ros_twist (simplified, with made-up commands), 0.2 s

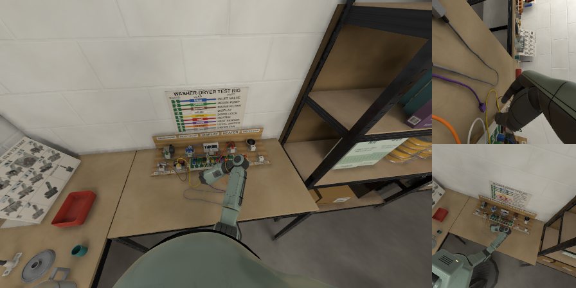R 582 -97 896, 64 32 -70, -43 90 2, 14, tips 20 33 149, 21 80 150, 8 53 89, -13 48 80. Base. Head -17 46. Camera 109 -24 1667, 67 -20 -72, -29 -96 0

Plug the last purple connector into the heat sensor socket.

twist: {linear: {x: 0.002, y: 0.002, z: -0.067}, angular: {x: 0.01, y: 0.00, z: 0.05}}
gripper: {position: 0.014}
thumb: {thumb_x: 0.000, thumb_y: 0.000, thumb_z: 0.000}
index: {index_x: 0.000, index_y: 0.000, index_z: 0.000}
middle: {middle_x: 0.000, middle_y: 0.000, middle_z: 0.000}
ring: {ring_x: 0.000, ring_y: 0.000, ring_z: 0.000}
cmd_vel: {linear: {x: 0.000, y: 0.000}, angular: {z: 0.00}}
head: {pan: 0.00, tilt: 0.00}
